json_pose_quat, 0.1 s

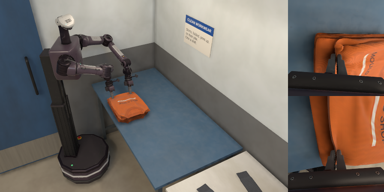R 351 81 883, 14 -17 -97, 43 -88 22, 3. L 513 152 880, 10 -33 -94, 41 -85 34, 4. Base. Camera 627 -1792 2237, 1 81 -58, 100 -2 -1
{"right": {"position": [0.351, 0.081, 0.883], "rotation": [0.101, 0.967, 0.228, 0.050], "gripper": 0.003}, "left": {"position": [0.513, 0.152, 0.880], "rotation": [0.172, 0.961, 0.217, 0.012], "gripper": 0.004}, "base": [0.000, 0.000, 0.000]}

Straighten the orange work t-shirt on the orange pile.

{"right": {"position": [0.350, 0.082, 0.886], "rotation": [0.090, 0.968, 0.228, 0.046], "gripper": 0.000}, "left": {"position": [0.512, 0.153, 0.883], "rotation": [0.172, 0.961, 0.216, 0.013]}, "base": [0.000, 0.000, 0.001]}
